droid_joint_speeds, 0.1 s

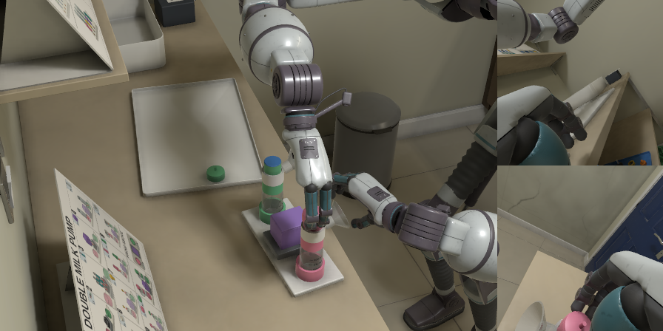R joints 115 23 -86 96 83 -55 9, 722 160 190, 1 2 -100, 42 91 2, 36, tips 22 29 153, 33 86 155, 8 85 155. L joints 34 25 -8 119 89 -73 -52, 554 59 41, 9 -57 -81, -14 80 -58, 62, tips 22 -16 153, 34 -99 155, 9 -99 155. Torso joints 438. Base. Camera 1371 1058 1213, -38 -67 -64, -87 50 -1

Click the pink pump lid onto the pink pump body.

[-0.03, 0.00, -0.01, -0.01, -0.03, 0.02, 0.00, 0.83, 0.000, 0.000, 0.000, 0.000, 0.000, 0.000, 0.000, 0.000, 0.000, 0.00, 0.00, 0.00, -0.01, 0.00, 0.00, 0.00, 0.48, 0.000, 0.000, 0.000, 0.000, 0.000, 0.000, 0.000, 0.000, 0.000, 0.000, 0.000, 0.000, 0.00]
